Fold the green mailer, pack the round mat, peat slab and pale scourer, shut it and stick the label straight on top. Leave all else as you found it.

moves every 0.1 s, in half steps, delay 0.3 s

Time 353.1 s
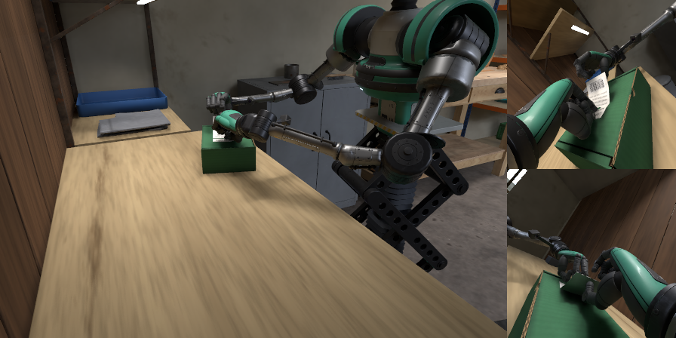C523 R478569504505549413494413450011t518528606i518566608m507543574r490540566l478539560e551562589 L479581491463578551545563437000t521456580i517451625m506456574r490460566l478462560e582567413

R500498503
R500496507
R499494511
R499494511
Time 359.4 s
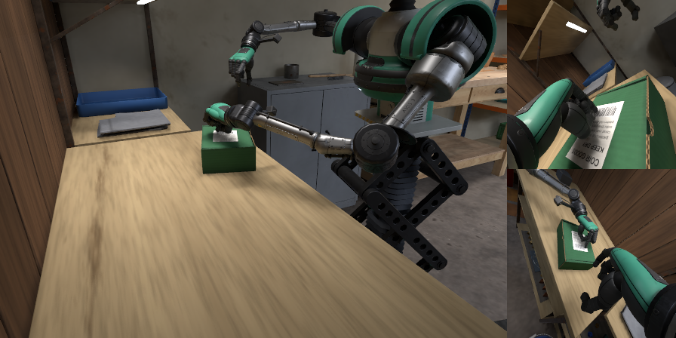C523 R493553557495599489460488409040t515509616i515584616m507543574r490540566l478539560e577502627 L471579507464579550546562436000t521456580i517453624m506456574r490460566l478462560e571565423

L521522504
L504518502
L503510500
L501500502
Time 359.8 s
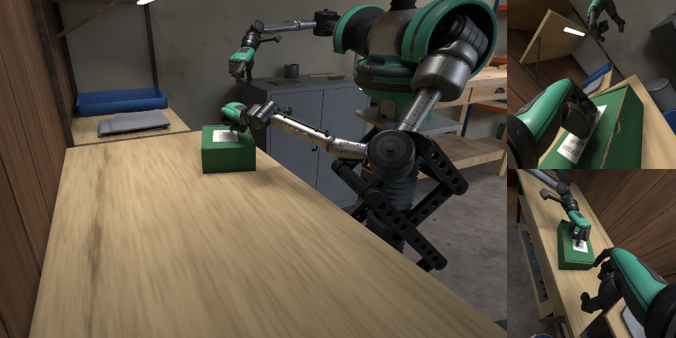C523 R494553557495599489460488409040t515509616i515584616m507543574r490540566l478539560e578501627 L482580508464579550546562436000t521456580i517453624m506456574r490460566l478462560e578567418

L502490496
L506490465
L511494436
L510508444
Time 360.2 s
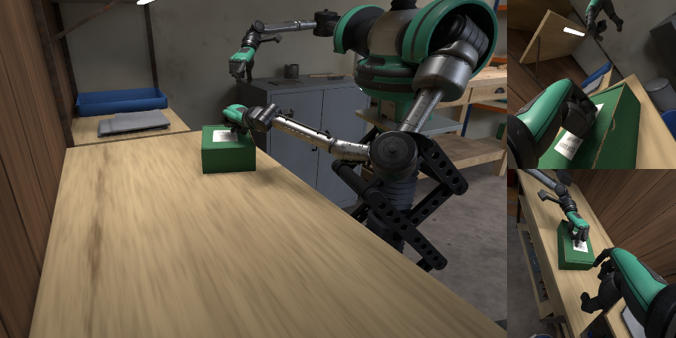C523 R494553557495599489460488409040t515509616i515584616m507543574r490540566l478539560e577502627 L483580508464578550545562436000t521456580i517452625m506456574r490460566l478462560e578568418

L509518476
L503516498
hold
L501500502
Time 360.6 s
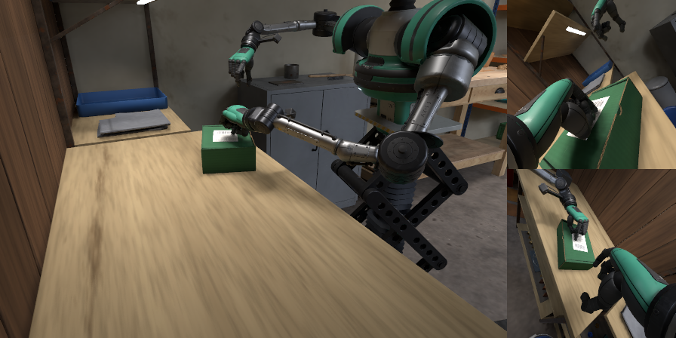C523 R493553557495599489460488409040t515509616i515584616m507543574r490540566l478539560e577502627 L484580500464579550546562436000t521456580i517453624m506456574r490460566l478462560e581566412

L497490500
L476488498i500501500
L454490495
L442494494
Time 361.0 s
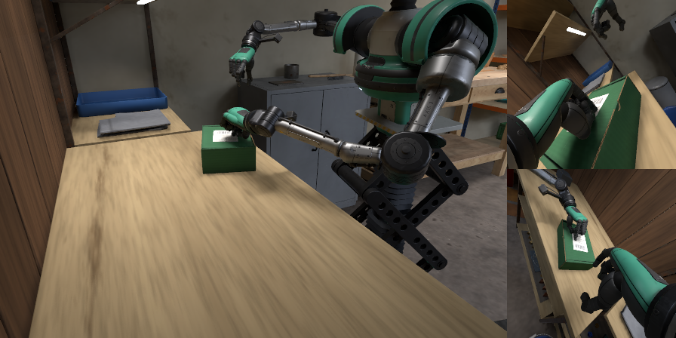C523 R494553557495599489460488409040t515509616i515584616m507543574r490540566l478539560e577502627 L484580499464578550545562436000t521456580i517451625m506456574r490460566l478462560e582567412

L445496494
L468508497
L489518499
L502516499
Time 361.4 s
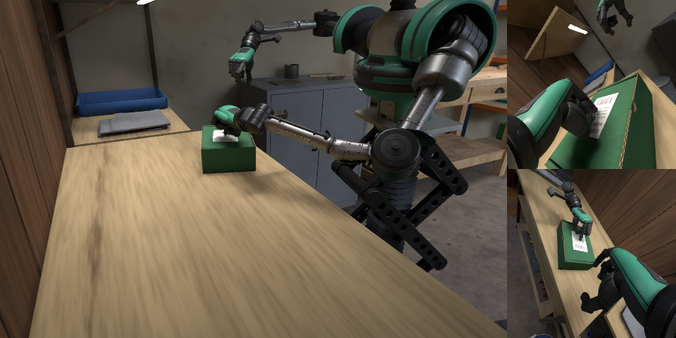C523 R493553557495599489460488409040t515509616i515584616m507543574r490540566l478539560e577502627 L476579498464579550546562436000t521456580i517453624m506456574r490460566l478462560e576565415

L504508499
L503498500
L502488496
L505488464
